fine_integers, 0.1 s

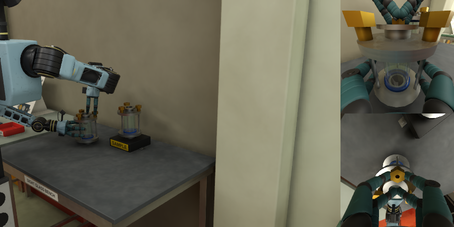R 497 -16 171, -10 11 -99, -74 -68 0, 21, tips 19 -18 131, 19 20 131, -19 5 126, -19 -6 126. L 470 22 74, 60 -78 -16, -79 -61 0, 84, tips 19 49 131, 19 -51 132, -19 -51 132, -19 49 131. Base. Camera -738 -1191 617, 84 48 -27, 50 -87 0
49680,-1572,17061,-28163,12376,2004,2138,1900,-1806,13099,1857,1952,13060,-1857,486,12613,-1857,-586,12639,47001,2246,7414,18274,-9022,15512,8427,1851,4913,13133,1857,-5134,13164,-1857,-5130,13194,-1857,4929,13140,0,0,0

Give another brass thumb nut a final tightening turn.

49714,-1579,17099,-27776,13167,1986,685,1897,367,12160,1857,-1027,11615,-1857,-1168,11622,-1857,1056,11703,47016,2242,7442,18304,-8993,15515,6934,1853,2950,13157,1757,-2147,13074,-1957,-2110,13173,-1957,2450,13065,-10,2,1
